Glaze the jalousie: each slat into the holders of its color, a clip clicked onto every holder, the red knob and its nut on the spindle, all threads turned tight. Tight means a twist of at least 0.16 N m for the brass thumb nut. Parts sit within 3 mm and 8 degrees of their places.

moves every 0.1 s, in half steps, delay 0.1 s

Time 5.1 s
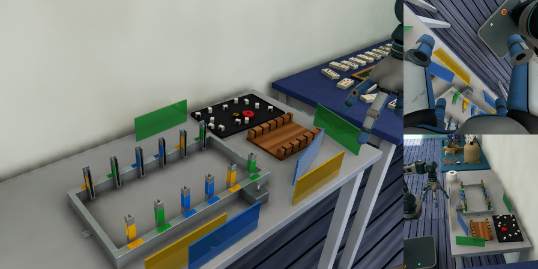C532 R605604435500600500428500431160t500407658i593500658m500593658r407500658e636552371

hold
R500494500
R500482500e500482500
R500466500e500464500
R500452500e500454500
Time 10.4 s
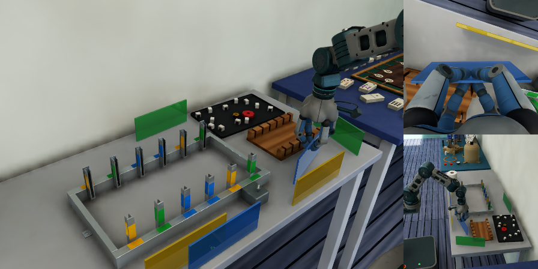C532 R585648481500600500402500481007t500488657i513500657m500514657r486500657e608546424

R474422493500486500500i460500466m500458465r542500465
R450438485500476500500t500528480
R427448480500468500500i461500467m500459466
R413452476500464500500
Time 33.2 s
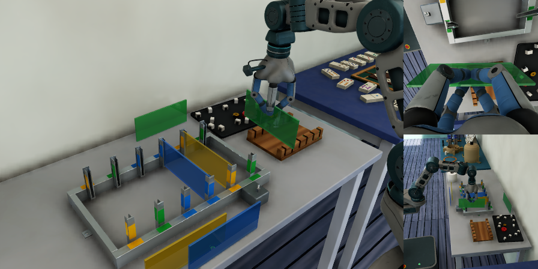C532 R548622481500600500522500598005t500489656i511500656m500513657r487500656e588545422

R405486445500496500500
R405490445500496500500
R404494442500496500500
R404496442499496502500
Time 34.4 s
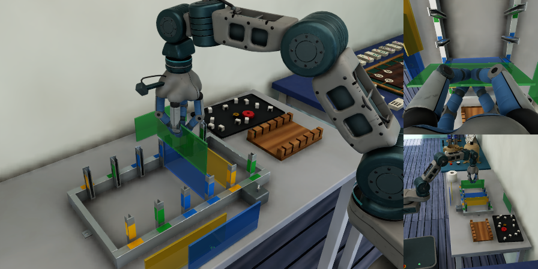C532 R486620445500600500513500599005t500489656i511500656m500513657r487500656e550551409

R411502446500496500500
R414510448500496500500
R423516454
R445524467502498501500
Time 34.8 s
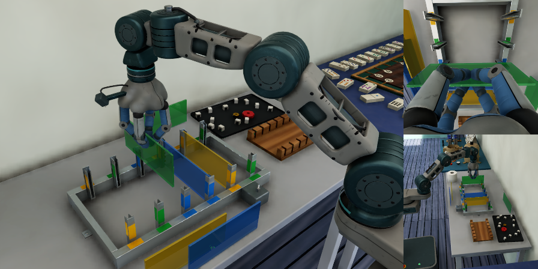C532 R467621434500600500510500599005t500489656i511500656m500513657r487500656e534559404

R469526482502498501500
R492514495
R498502499i460499465r540499466
Ri460499465r540499466
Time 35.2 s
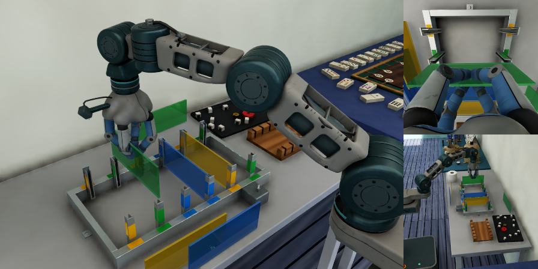C532 R461625431500600500509500600005t500489656i511500656m500513657r487500656e527564401

Ri460499465r540499466
Ri460499465r540499466
R501504498i460499465r540499466
R500510496t500528480i460499465r540499466
R500516496500502500500i460499465r540499466e501510506
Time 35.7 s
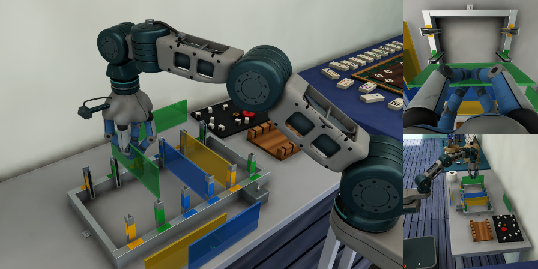C532 R461626430500600501509499600005t500489656i511500656m500513657r487500656e527564401

R500518500i460499465r540499466
R500526500i460498465r540498466
R500534500i460498465r540498466
R500554500i460498465r540498466
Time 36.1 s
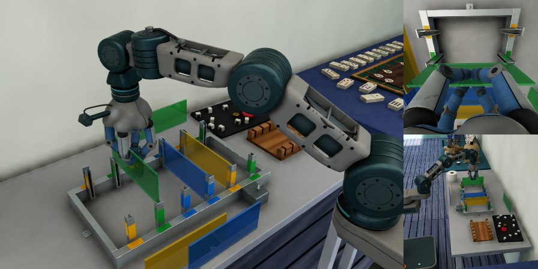C532 R461630430500600501510499599005t500489656i511500656m500513657r487500656e527566401

R500570500i460498465r540498466
R500572500i460498465r540498466
R500560500i460498465r540498466
R501542498i460498465r540498466
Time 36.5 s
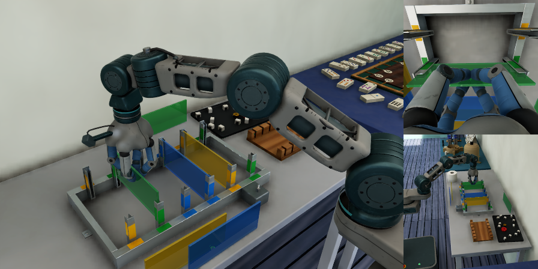C532 R461644430500600501510499599005t500489656i511500656m500513657r487500656e527569403

R501522498i460498465r540498466
R500508500i460498465r540498466
Ri460498465r540498466
Ri460498465r540498466
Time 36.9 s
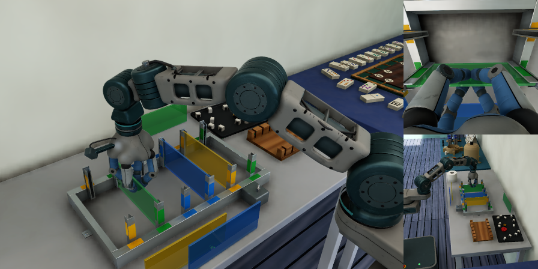C532 R461651430500600501510499599005t500489656i511500656m500513657r487500656e527570403

Ri460498465r540498466
Rt500522486i468498476m499467476r532498477
Rt500508496i488499494m500488494r512499494
Rt500499500i501500500m500501500r499500500
R500500500t500497500i503500500m500503500r497500500
Rt500495499i505500499m500504499r496500499
Rt500488500i511500500m500511500r489500500
Rt500487500i512500500m500511500r488500500
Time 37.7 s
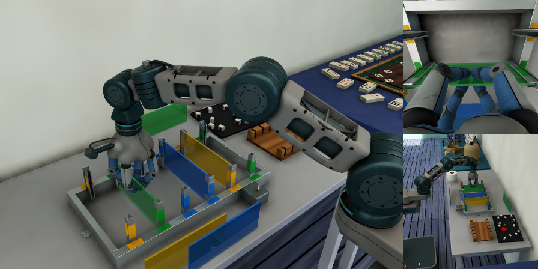C532 R461651430500600501510499599012t500485657i515500657m500517657r483500657e526571403

Rt500492501i508500501m500507501r492500501
R500498500t500498500i503500500m500501500r499500500
R500484500r502500500
R503466499500498500500t500503500i498500500m500497500r504500500
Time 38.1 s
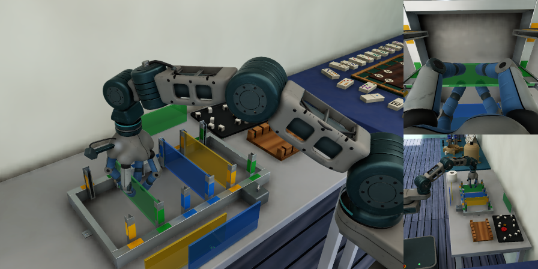C532 R461651430500600501510499599033t500474657i525500657m500526658r473500657e526571403

R508450498500494500500t500505498i492500497m500492496r507500497
R515442495502490501500t500502500i498500500m500498500r502500500
R531452489502480501500t500506498i491500496m500490496r510500496
R546468484503470502500t500497501i503500501m500503501r497500501
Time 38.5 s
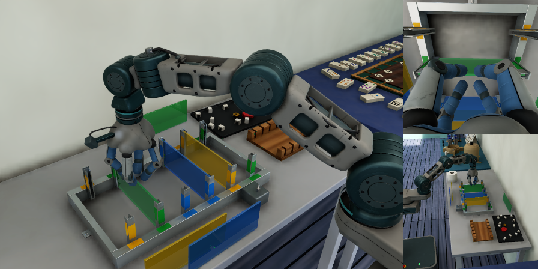C532 R462641429500600501506499600023t500478656i520500656m500521656r478500656e529566402

R554480482502464504500t500504498i493500497m500493497r507500497e565452498
R554486482502462504500t500497502i505500503m500505503r495500503e567460500
R556492483502464504500m500504502
R554494482502464504500
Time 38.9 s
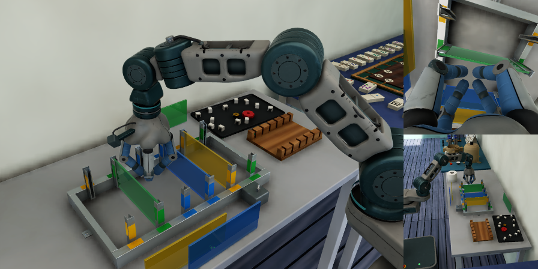C532 R473636426496600503482496598019t500480656i518500655m500518655r482500655e542555401

R555496480502464504500r498500501
R554496482501464506500
R554498482500462504500
R554498482500462504500
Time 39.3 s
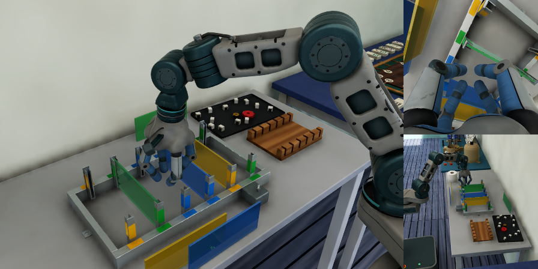C532 R484635422492600504456493590027t500477658i523500658m500523657r477500658e555548400

R554500482500464504500
R556500483500464504500
R555502485500464504500
R553504484500464504500
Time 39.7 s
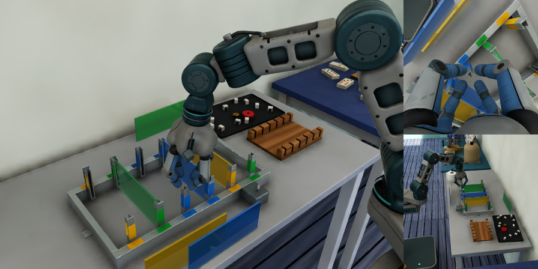C532 R495635418487599501434490574027t500477658i523500658m500523657r477500658e568543399

R553504484497464505500
R553504484497462505500
R555504485497462505500
R554504482498464503500
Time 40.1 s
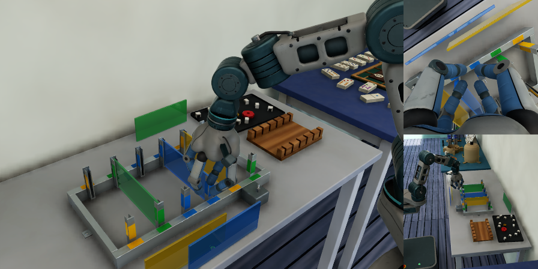C532 R507636414483599496416488553027t500477658i523500658m500523657r477500658e580539399

R554508482498464503500
R551512483497464505500
R552514485497464505500
R550516484495466504500
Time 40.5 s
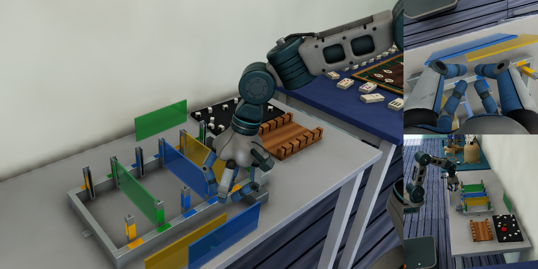C532 R518638410481598490406485529027t500477658i523500658m500523657r477500658e589537398

R541520488496472502500
R526522493497482501500
R512514496500492500500
R504504498500498500500
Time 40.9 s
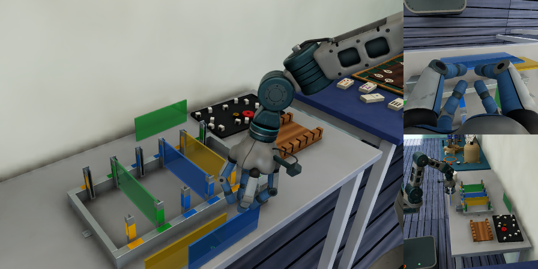C532 R526642407482597484402483510027t500477658i523500658m500523657r477500658e594537398

hold
hold
R499510502
R501522503
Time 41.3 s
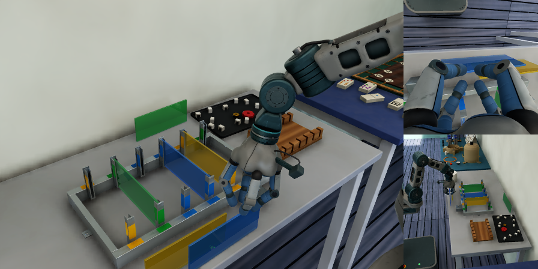C532 R527642407482597484402483509027t500477658i523500658m500523657r477500658e594537398

R501532503
R499534502t500506500i495500500m500496500r505500500
R500532500
R500524500t500506500i494500500m500496500r505500500
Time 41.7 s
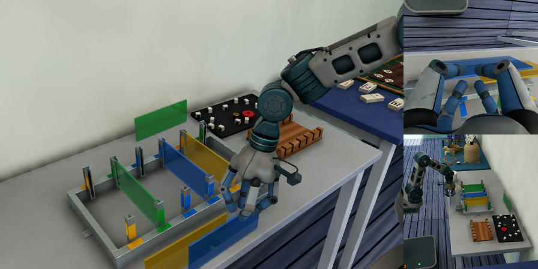C532 R527648407482597484402483509025t500478658i522500658m500522657r478500658e591538400

R500514500t500506500i494500500m500496500r505500500
Rt500506500i494500500m500496500r505500500
Rt500506500i494500500m500496501r505500500
Rt500500499i497500499m500498500r500500499
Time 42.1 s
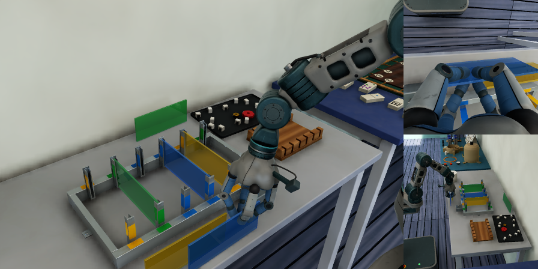C532 R527652407482597484402483509013t500486658i515500658m500517657r484500658e589539401

Rt500512492i483500489m500483490r518500489
R500498500t500524484i467500476m500467476r534500475
R500482500t500531478i458500464m500458464r544500463
R500460500t500529479i460500465m500460466r542500465
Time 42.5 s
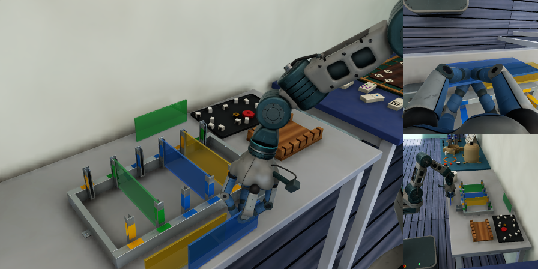C532 R527651407482597484402483509006t500489656i511500656m500514656r486500656e589539401

R500428500
R500402500t500528480m500461467
R500390500i461500466
R500394500498502499500
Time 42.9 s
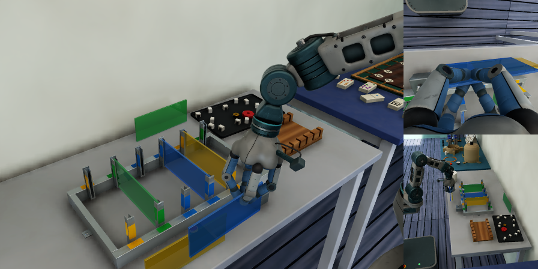C532 R527635407482597485402483509005t500489656i511500656m500513656r487500656e596536397

R500422500498510499500
R500454500497520501500
R500476500499528502500
R499486502499536502500
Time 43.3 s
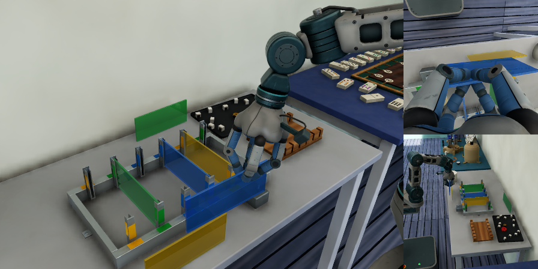C532 R527621407480597486403483519005t500489656i511500656m500513656r487500656e603534394

R497490501499538502500
R496490502499538502500
R486482508499536502500
R474476514499536502500
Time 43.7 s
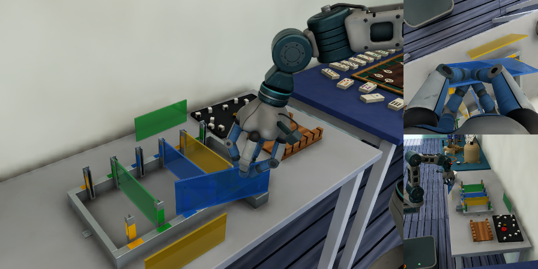C532 R526619408477597492412483545005t500489656i511500656m500513656r487500656e606533392

R460474522498536503500
R455478526501538503500
R452484527501538503500e469506511
R450490527501538503500
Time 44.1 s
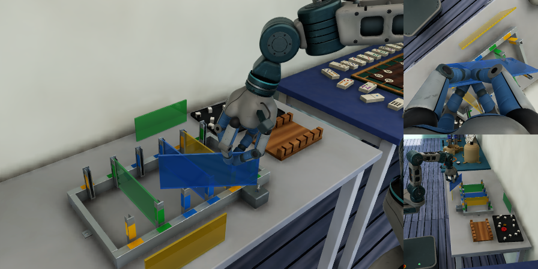C532 R518614413474597498428482567005t500489656i511500656m500514656r487500656e602533392

R451496528501538503500m499460466
R449500529501538503500
R447500528501538503500
R449500529502538504500
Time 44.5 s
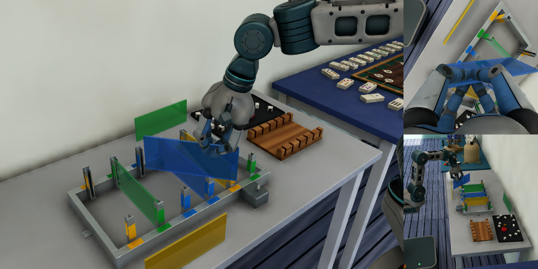C532 R507614419474596505450482584005t500489656i511500656m500513656r487500656e593535395

R449500529502538504500
R449502529502538504500
R449504529501538503500
R449508529502538501500
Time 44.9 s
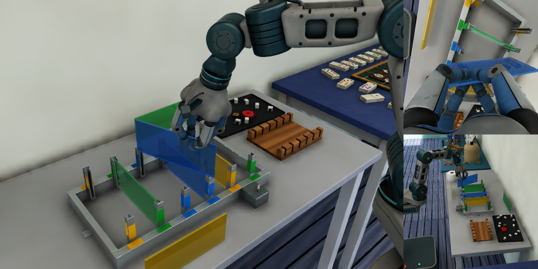C532 R496614426475596513476481595005t500489656i511500656m500513656r487500656e581537396

R449512529503540502500
R451514526503538502500
R465518518502530504500t500527481m499460466
R479520510503522502500
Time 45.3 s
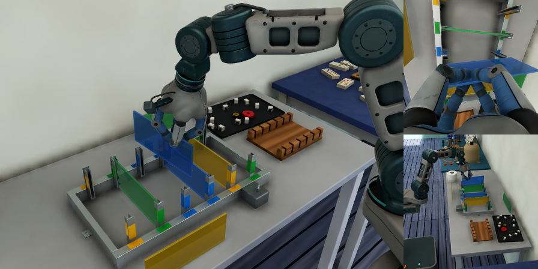C532 R485617432480596520503480598005t500489656i511500656m500513656r487500656e567541397

R492512505502512501500
Rm499460466
R502500501502500501500m499460466
Rm499460465
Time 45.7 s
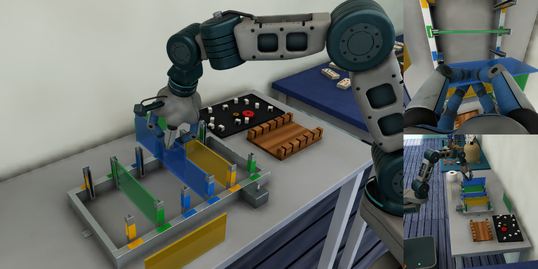C532 R484620433481596522511480597005t500489656i511500656m500513656r487500656e563543397

R501498498502500501500m499460465
Rm499460465
R501504498m499460465
R500510500m499460465
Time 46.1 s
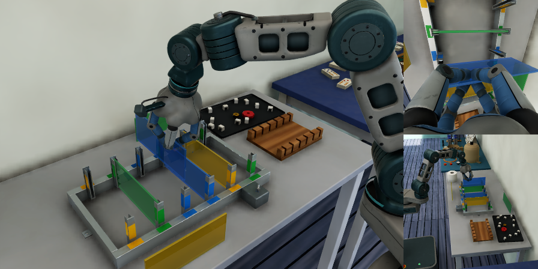C532 R484620433481596523511479597005t500489656i511500656m500513656r487500656e563542397

R500514500500500500500m499460465
R500514500m499460465
R501516498501500498500m499460465
R501516498m498460465
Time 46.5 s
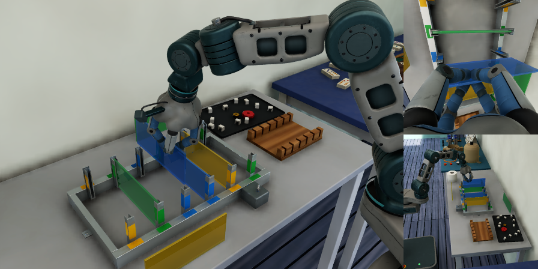C532 R484623433481596522511479597005t500489656i511500656m500513656r487500656e562543397

R501518498m498460465
R500520500m498460465r541499466
R500524500t499527482m498460465r541499466
R500534500t499527482m498460465r541499466
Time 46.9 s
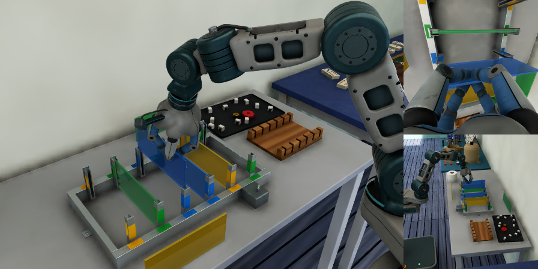C532 R484628433482596522510479597005t500489656i511500656m500513656r487500656e561544397

R500554500t499527482m498460465r541499466
R500572500t499527482m498460465r541499466
R500572500t499527482m498460465r541499466e485528509
R501562498t499527482m498460465r541499466
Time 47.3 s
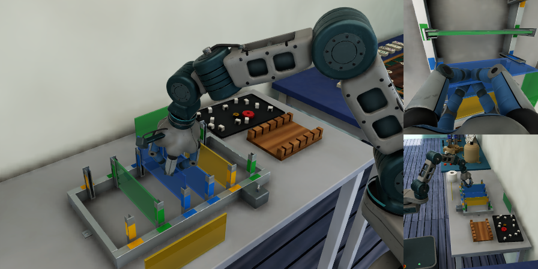C532 R484641433482596522511479597005t500489656i511500656m500513656r487500656e558547398

R503542499t499527482m498460465r541499466
R500524500t499527482i460499466m498460465r541499466
Rt499527482i460499466m498460465r541499466
R500500500t499527482i460499466m498460465r541499466
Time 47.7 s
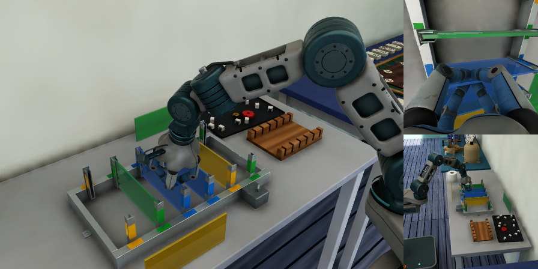C532 R484649433482596522510479597005t500489656i511500656m500513656r487500656e555551400

Rt499527482i460499466m498460465r541499466
Rt499527482i460499466m498460465r541499466
R502500501500500500500t499521487i468499476m498467475r533499476
Rt500507496i488500493m499488493r512500493
Rt500499500i501500500m500501500r499500500
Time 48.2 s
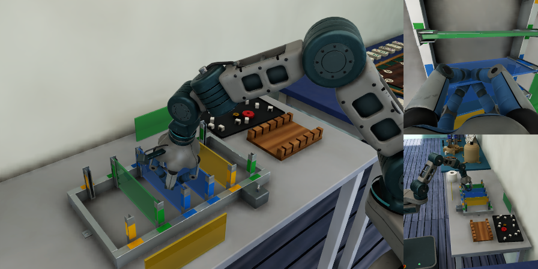C532 R484649433482596522510479597005t500489656i511500656m500513656r487500656e555551400

Rt500497500i503500500m500503500r497500500
R501502498500500500500t500495500i505500500m500504500r496500500
Rt500488500i511500500m500511500r490500500
Rt500487500i513500500m500512500r488500500
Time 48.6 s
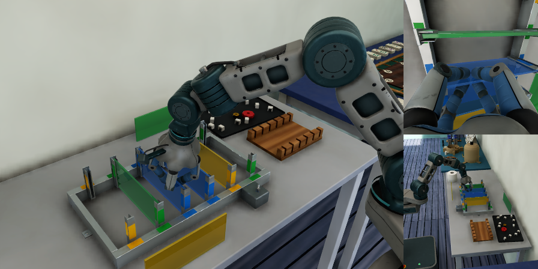C532 R484649433482596522510480597015t500484656i516500657m500518656r482500657e555551400

Rt500492501i508500501m500507501r493500501
R500496500m500502501
R499486502m500499501
R499472502t500501500r501500500
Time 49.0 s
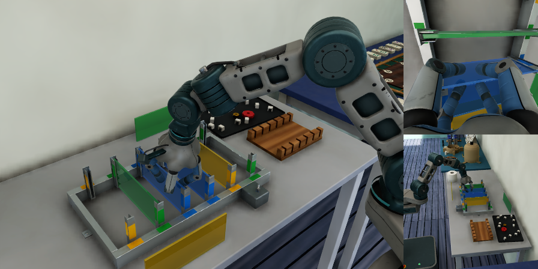C532 R484649433482596522510480597034t500474657i526500658m500527657r474500657e555551400

R500450500m500499500
R501434498
R500440500
R500460500
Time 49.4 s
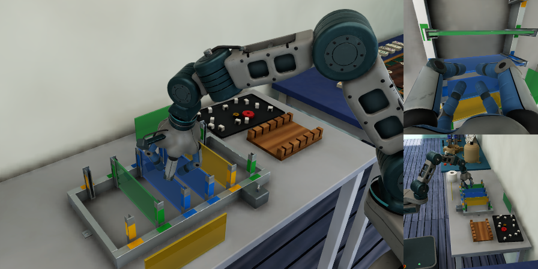C532 R484637433482596522510480597032t500475657i525500658m500526658r474500657e558548399

R500482500
hold
hold
hold
B500500495
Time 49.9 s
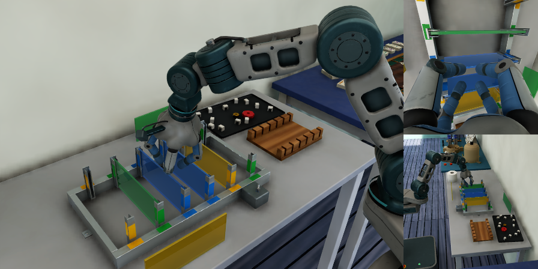C532 R484634433482596522510480597032t500475657i525500658m500526658r474500657e560546398

R500500500 B500500482
R501500503 B500500463
B500500448
R502500504 B500500442
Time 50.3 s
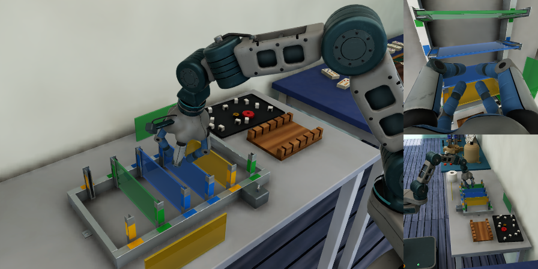C532 R491634443484596524518479596032t500475657i525500658m500526658r474500657e563546401

R502500501 B500500445
B500500455
B500500470
B500500488
